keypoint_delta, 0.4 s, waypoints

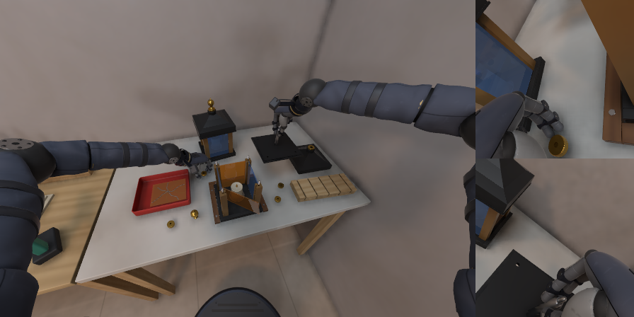R 161 377 529, 0 100 0, -26 0 97, 3, tips 15 35 124, 24 54 126, 6 54 125, -10 42 56, -22 42 51. L -158 574 482, 0 100 2, -63 2 -78, 35, tips 15 -22 125, 24 -72 126, 6 -72 125, -10 -40 66, -21 -39 59. Base. Head 0 45. Camera 589, 0 70 71, 100 0 0

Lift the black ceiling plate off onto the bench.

R504595504499500506502499497t501509497i499495498m500497498r500501500l500500500 L499502500498499497504499504t500500500i500501500m500499500r500500500l500500500 B500500500 E500500
